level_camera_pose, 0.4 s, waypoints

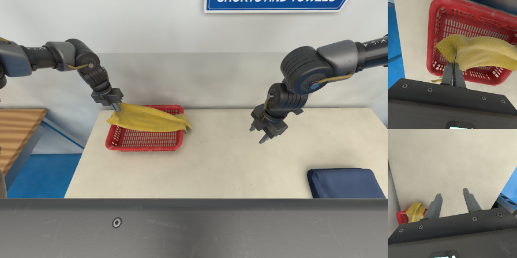R 249 498 286, 0 100 0, 41 0 -91, 50. L -378 565 466, 0 100 0, 100 0 1, 4. Base. Head 0 58. Camera 1599, 0 85 53, 100 0 0
R562624321500600500541500409050 L406641367500600500600500501004 B500500500 E500500

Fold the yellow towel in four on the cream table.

L402648367500600501600500501000
